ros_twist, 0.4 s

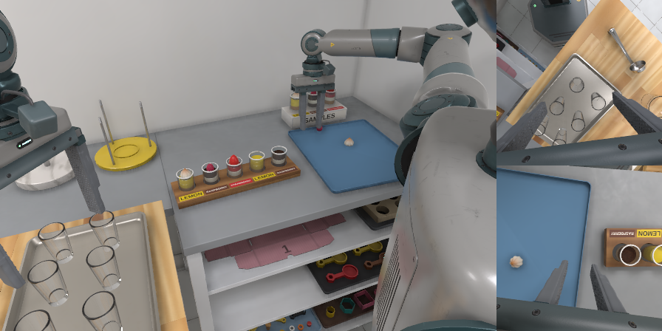R 373 -678 127, -5 11 -99, 82 57 2, 44. L 551 112 315, 0 0 -100, 0 100 0, 128. Base. Camera 182 308 637, 33 -76 -56, -93 -37 -4

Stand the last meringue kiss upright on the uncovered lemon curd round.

right_twist: {linear: {x: -0.161, y: -0.174, z: -0.012}, angular: {x: 0.11, y: 0.08, z: -0.39}}
right_gripper: {position: 0.044}
left_twist: {linear: {x: 0.000, y: 0.000, z: 0.000}, angular: {x: 0.00, y: 0.00, z: 0.00}}
left_gripper: {position: 0.128}
cmd_vel: {linear: {x: 0.000, y: 0.000}, angular: {z: 0.000}}
